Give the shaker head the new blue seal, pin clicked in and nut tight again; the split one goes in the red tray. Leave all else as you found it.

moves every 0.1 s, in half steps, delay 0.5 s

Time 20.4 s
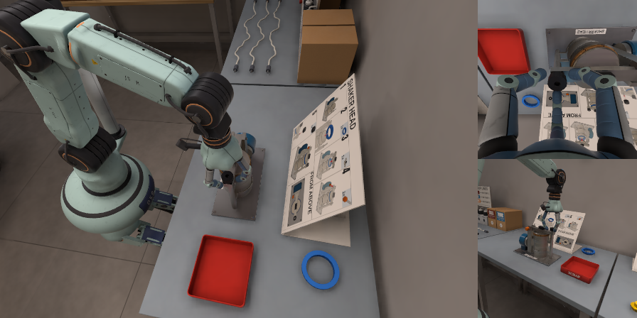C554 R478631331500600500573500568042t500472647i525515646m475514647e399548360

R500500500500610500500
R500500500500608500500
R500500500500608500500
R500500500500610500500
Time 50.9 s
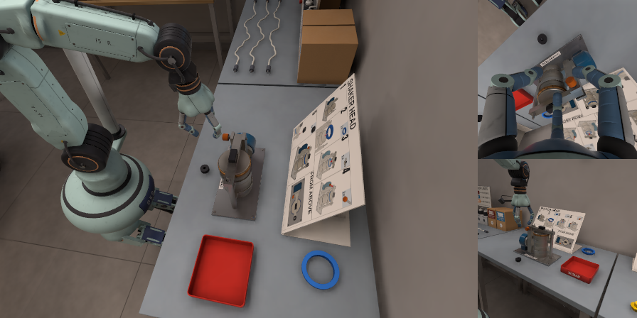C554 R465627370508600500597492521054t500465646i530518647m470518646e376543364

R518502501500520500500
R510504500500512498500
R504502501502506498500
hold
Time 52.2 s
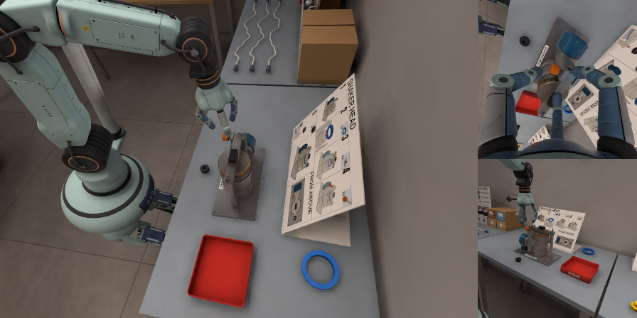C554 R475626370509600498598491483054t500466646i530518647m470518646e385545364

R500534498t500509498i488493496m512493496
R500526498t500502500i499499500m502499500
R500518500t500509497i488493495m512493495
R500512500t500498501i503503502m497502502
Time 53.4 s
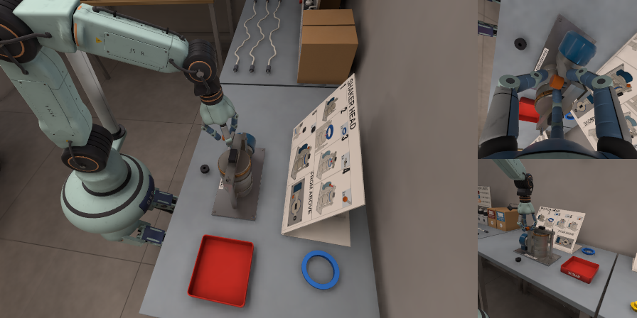C554 R475638370509600498598490482037t500474646i523514647m477513647e389545365

Rt500504500i500499500m504498500
Ri502502502m497502502
Rt500502499i494498498m505498498
Rt500516492i476488487m522488487
Rt500526484i465481474m533482475
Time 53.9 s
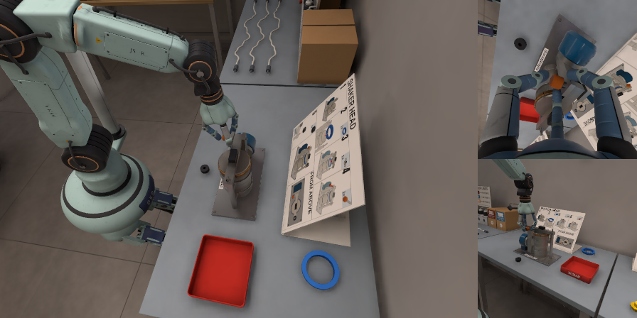C554 R475638370509600498598490482030t500478646i521512646m480511646e389545365

Rt500525485m532482475
Ri468483475m532483475
Rt500525484i467483474m533483474
Ri466482473
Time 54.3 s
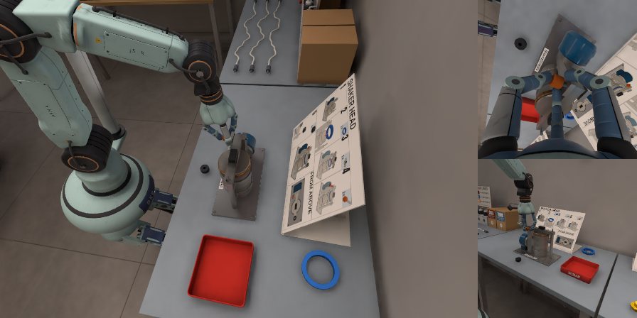C554 R475638370509600498598490482021t500482645i517509645m483509645e389545365

Rt500526483m534483473
Rt500509494i466482472
Rt500485500
Rt500486498
Rt500486498
Rt500491499i465490474m534490474
Rt500502501i465492474m535492474
hold
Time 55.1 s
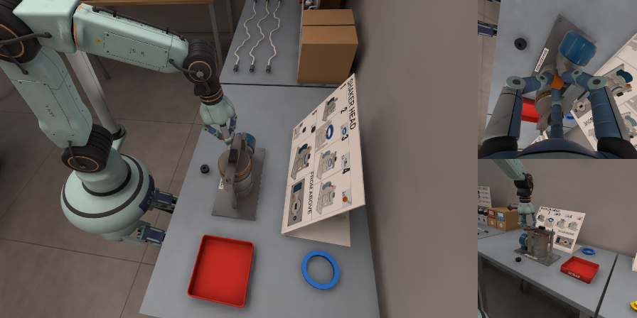C554 R475638370510600498598490482017t500483644i515506644m485506644e389545365

hold
Rt500510501
Rt500517499
Rt500519498
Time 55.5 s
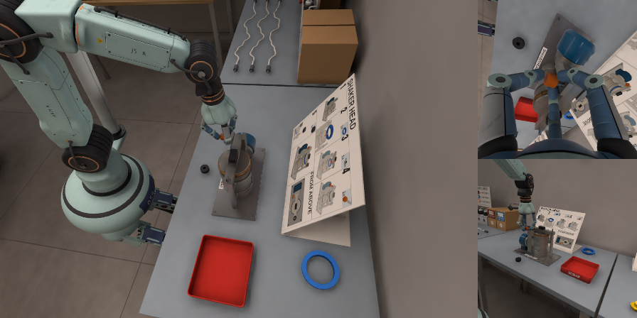C554 R476638370510599498598490482024t500467642i513500642m487499642e389545365

Rt500523494
Rt500526489i470489474m530488474
Rt500526486
R498502500
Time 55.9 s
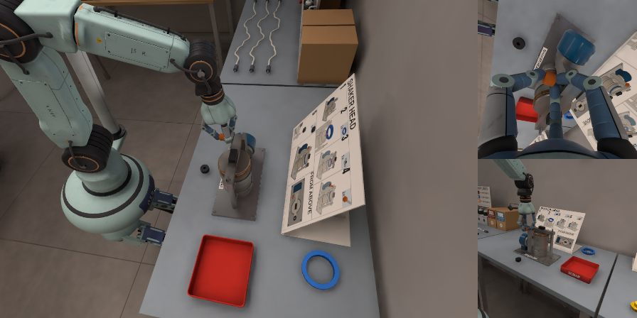C554 R476638370510600498598490482016t500471645i510500641m491501641e389545365

R494502501
R490502502
R482502503
R472500505
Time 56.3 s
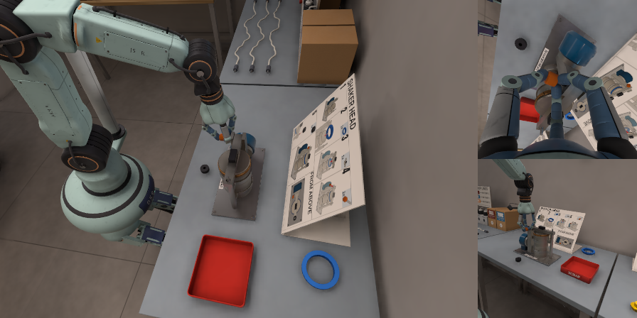C554 R475637370509600498598491482014t500475647i510504642m491504642e389545365

R463500507
R457502508
R455500508
R461500507
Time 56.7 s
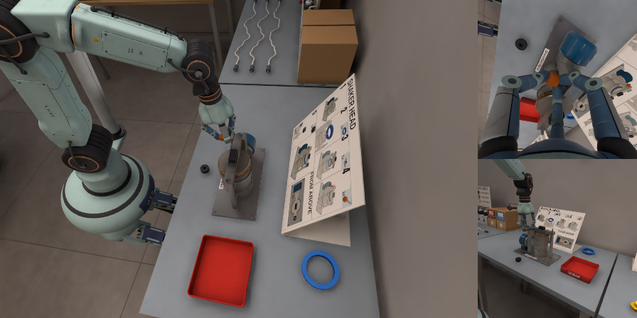C554 R474637370510599498598490482014t500478646i510506643m491506643e388545364

R469500506
R478500504
R484500503
R492498501
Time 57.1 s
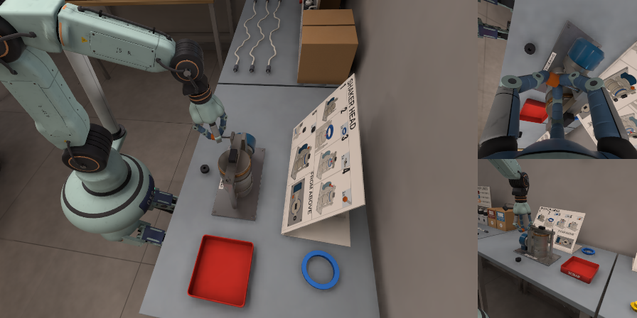C554 R466637372510599498598490482014t500477646i510506642m491506643e380544364

hold
hold
hold
hold
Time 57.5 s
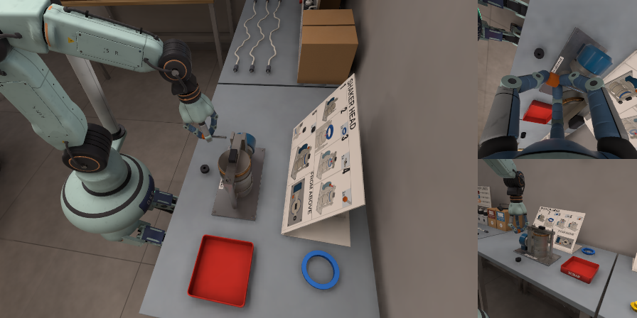C554 R461638372510600498598490482014t500477646i510506642m491506643e376543363

R494504509
R489510520
R484522533501500504500
R478536549501500506500
R479554561501498506500
R482564566503498506500
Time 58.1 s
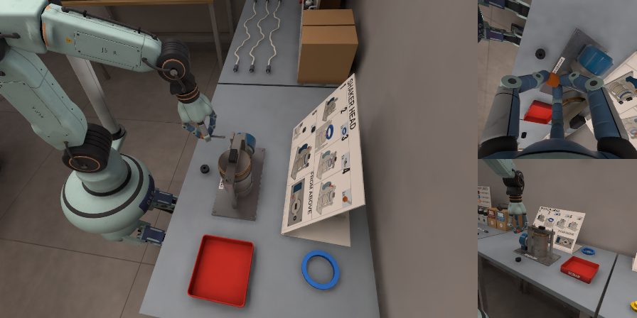C554 R460638373509600498598490482014t500477646i510506642m491506643e375543363

R492572567503500508500
R504578566503500508500
R517578560503500508500
R527576550503500506500
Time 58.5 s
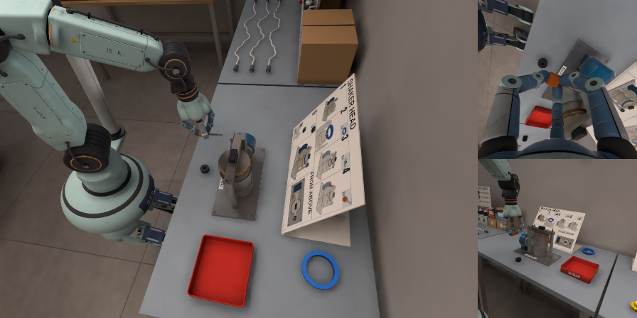C554 R456644382507600498598493482014t500477646i510506642m491506643e378544362

R531566537503500504500
R527554526503498504500
R517538513
R509526506
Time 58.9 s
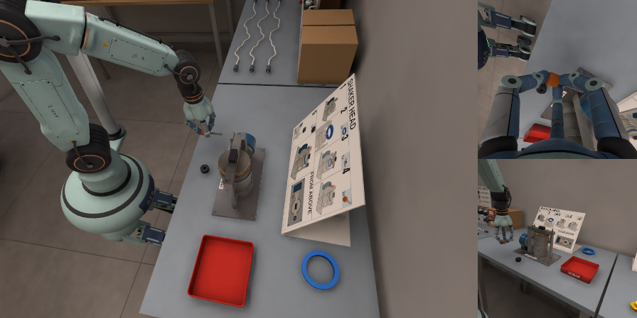C554 R455660396501600499598499482014t500477646i510506642m491506643e394547368

R504514501
R502506500
hold
R500502500
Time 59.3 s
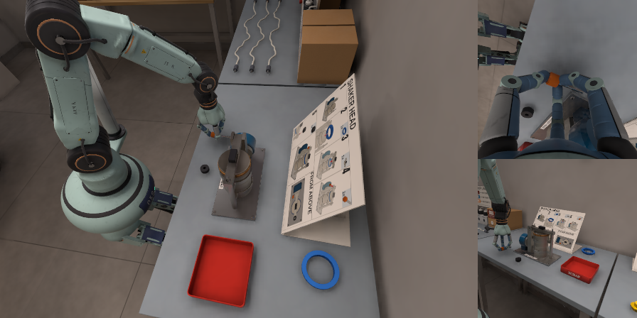C554 R461672403498600500598502483014t500477646i510506642m491506643e406551373

hold
hold
Rt500500499i476488481m524488481
Ri491496495m509495495
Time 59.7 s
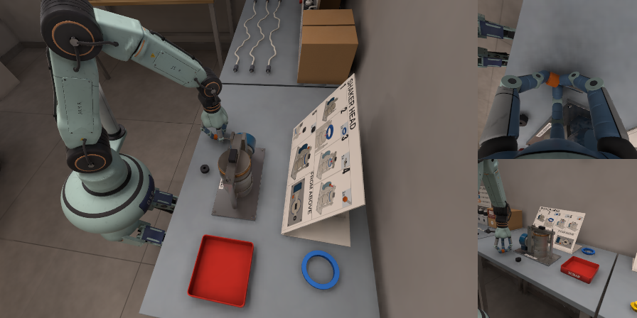C554 R462676404498600501599502483014t500477646i510506642m491506643e409553375

Rt500500499i501501500m499501500
R500498500t500501500i502504501m498504501
Rt500498500i504505501m496505501
R500500500t500485500i519513502m480513502
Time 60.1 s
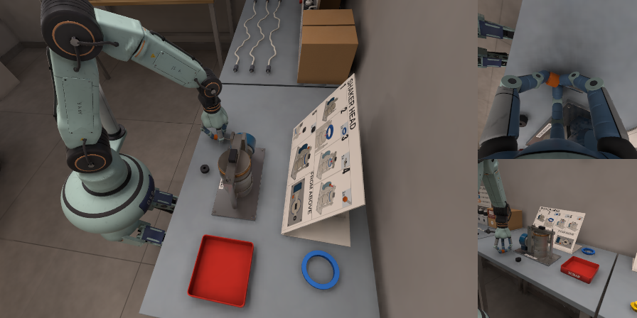C554 R462676404498600501599502483014t500476646i510505642m491505642e409553375

Rt500485500i523514502m476515502
Rt500493500i517510502m483510502
Rm493504501
Ri501500501m499500501
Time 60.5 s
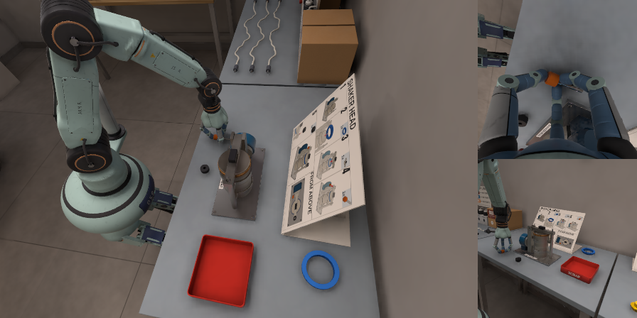C554 R462676404498600501599502483021t500473646i512507643m488507643e409553375

Ri500500501
hold
hold
hold
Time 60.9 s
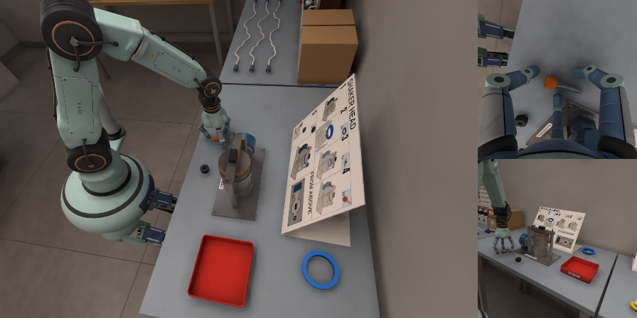C554 R462676404498600501599502483060t500462646i532519646m467519646e409553375

R500498500
R500490500
R500480500500502500500
R502464498502506498500
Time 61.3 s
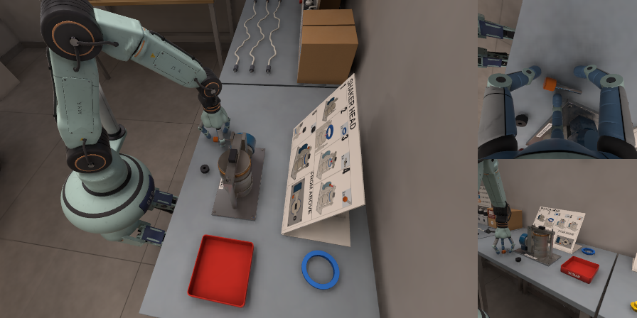C554 R462676404498600501599502483059t500462646i532519646m467519646e409553375

R503448495501512494500
R504432489502518489500
R505420483504524487500
R509416472505528485500
R512420463507530482500
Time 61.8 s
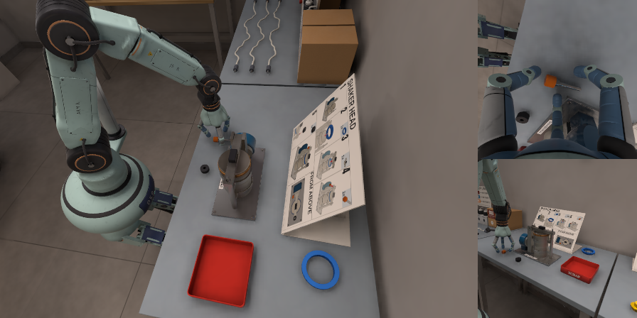C554 R462673404498600501598502482059t500462646i532519646m467519646e408552374

R516422454507532481500
R521426449505534481500
R524432443505534483500
R525440436505532483500
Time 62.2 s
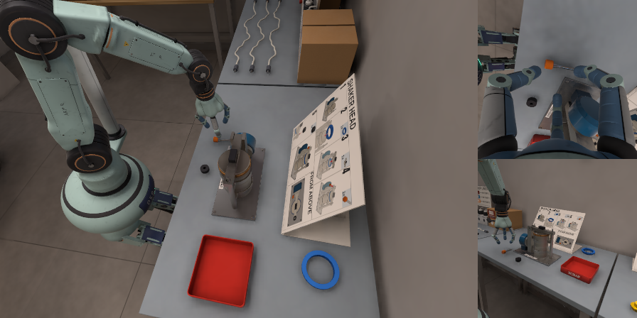C554 R464655400509600503593493464059t500462646i532519646m467519646e392546367

R526442430505532481500
R528446428505534481500
R529454426505534481500
R531458423505534481500
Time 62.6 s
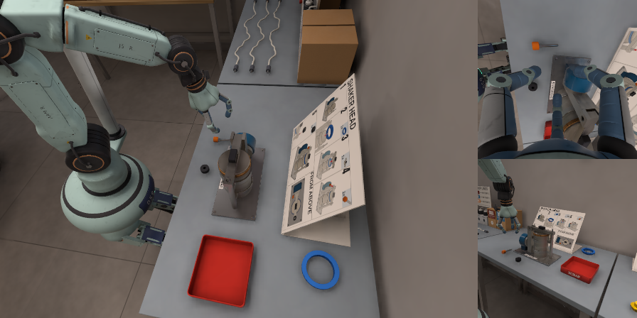C554 R468639389524597504580483442059t500462646i532519646m467519646e378544362

R530462421505534481500
R530470419505532481500
R528480428503528483500
R523486439503524485500
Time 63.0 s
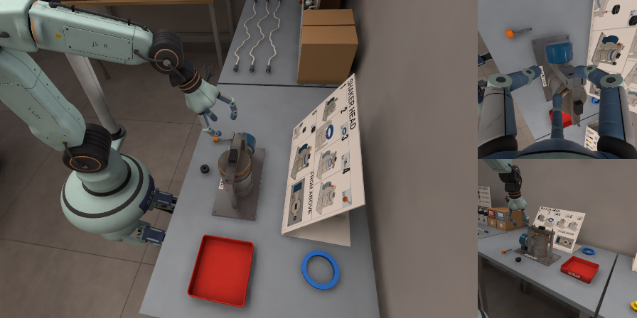C554 R474627373538593501560476423059t500463646i532519646m467519646e369543362

R517494458502518489500
R511500474501512494500
R506500487
hold
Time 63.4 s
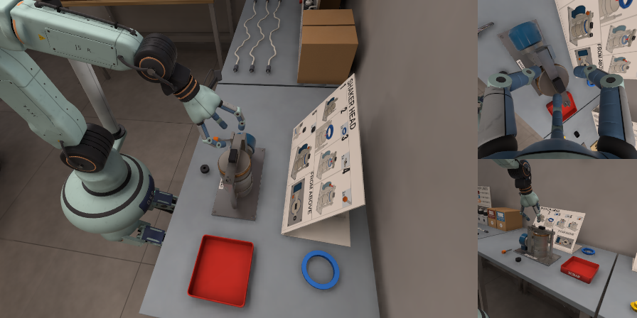C554 R481620356549587494537473411059t500463646i532519646m467519646e367543366

hold
R500502500
hold
hold
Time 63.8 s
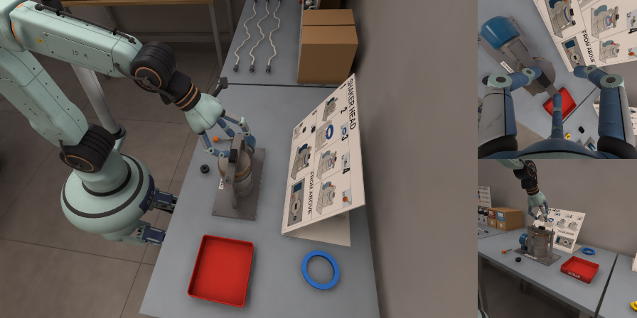C554 R483619350553584491527473407059t500463646i532519646m467519646e368543367

hold
R500508500500502498500
R500516500
R500526500
R502532498
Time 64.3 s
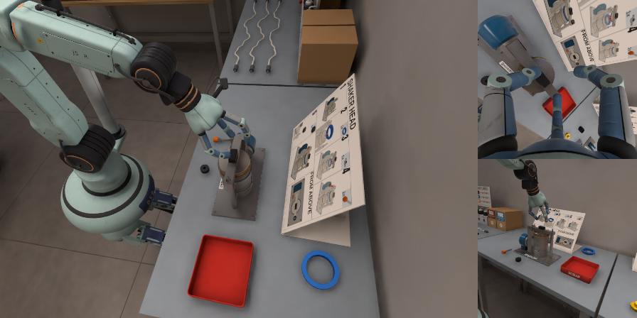C554 R484619349553584491527473407059t500463646i532519646m467519646e368543367

R500534498
R500532500
R498528500
R500520500
